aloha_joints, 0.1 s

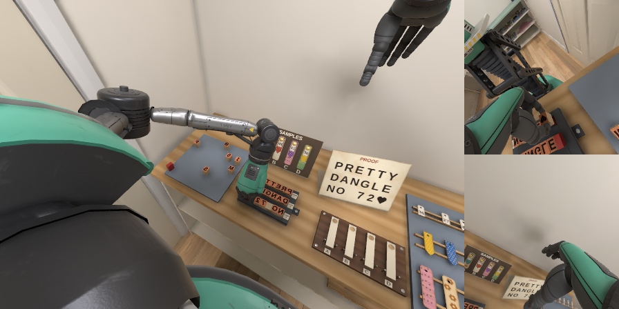R joints 110 11 -85 77 -108 86 -115, 553 51 1225, 0 0 -100, 100 0 0, 96, tips 15 -12 123, 21 106 124, 4 106 125, -13 107 122, -28 104 102. L joints 65 53 -86 104 -87 91 59, 346 204 873, 17 3 -98, 97 15 17, 10, tips 15 -28 124, 15 -62 125, 7 -45 63, -10 -43 56, -22 -41 51. Torso joints 332. Base. Head 37 46. Camera 84 48 1387, 52 42 -74, 60 -80 -3
[1.141, 0.920, -1.493, 1.813, -1.517, 1.590, 1.031, 0.11, 0.015, -0.028, 0.124, 0.015, -0.062, 0.125, 0.007, -0.045, 0.063, -0.010, -0.043, 0.056, -0.022, -0.041, 0.051, 1.927, 0.194, -1.488, 1.336, -1.893, 1.509, -2.004, 1.00, 0.015, -0.012, 0.123, 0.021, 0.106, 0.124, 0.004, 0.106, 0.125, -0.013, 0.107, 0.122, -0.028, 0.104, 0.102, 0.332, 0.000, 0.000, 0.000, 0.649, 0.801]

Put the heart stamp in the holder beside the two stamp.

[1.131, 0.878, -1.505, 1.787, -1.539, 1.585, 1.014, 0.00, 0.016, -0.043, 0.120, 0.018, -0.048, 0.121, 0.007, -0.045, 0.063, -0.010, -0.044, 0.056, -0.021, -0.041, 0.051, 1.927, 0.193, -1.488, 1.336, -1.893, 1.510, -2.003, 1.00, 0.015, -0.012, 0.123, 0.021, 0.106, 0.124, 0.004, 0.106, 0.125, -0.013, 0.107, 0.122, -0.028, 0.104, 0.102, 0.332, 0.000, 0.000, 0.000, 0.649, 0.800]
